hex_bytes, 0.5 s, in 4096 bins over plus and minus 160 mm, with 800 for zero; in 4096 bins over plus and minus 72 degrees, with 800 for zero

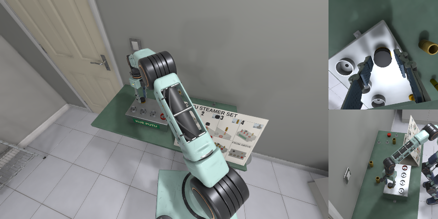R -165 566 594, 0 100 0, 57 0 82, 53. Camera 704, 0 76 65, 100 0 0

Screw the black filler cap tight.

8027FB8027F67F72979E6
